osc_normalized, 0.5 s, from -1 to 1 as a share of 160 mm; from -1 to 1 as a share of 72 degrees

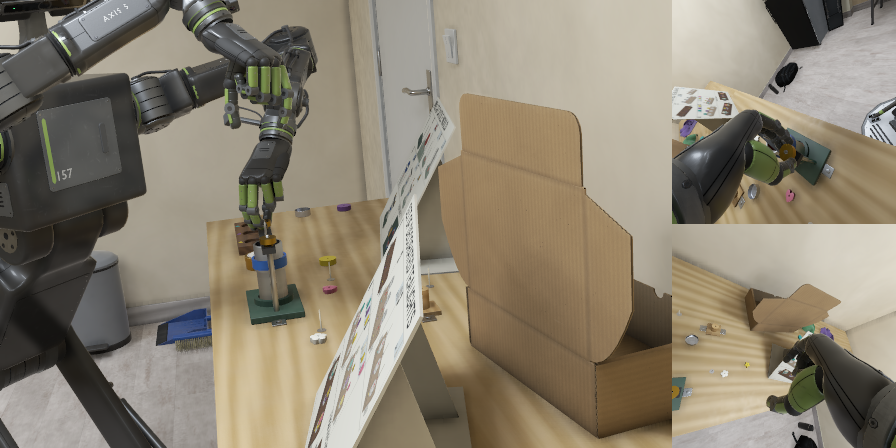R 583 -59 351, -1 -11 -99, 97 22 -3, 39, tips 15 10 125, 15 83 125, 6 44 74, -10 41 66, -22 39 59. L 405 120 141, 0 0 -100, -22 98 0, 18, tips 16 -30 124, 25 -63 125, 6 -64 125, -10 -42 56, -22 -41 51. Base. Camera 1442 -1027 525, -59 77 -25, 81 58 -10

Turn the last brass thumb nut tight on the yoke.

[0.000, -0.002, 0.000, 0.000, 0.000, 0.000, 0.19, 0.000, 0.000, 0.000, 0.000, 0.000, 0.000, 0.000, 0.000, 0.000, 0.000, 0.000, 0.000, 0.000, 0.000, 0.000, 0.003, 0.003, -0.007, 0.002, -0.001, -0.770, 0.92, -0.010, -0.001, 0.004, 0.000, 0.000, 0.000, 0.000, 0.000, 0.000, -0.006, -0.005, 0.002, -0.002, -0.006, -0.001, 0.000, 0.000, 0.000]
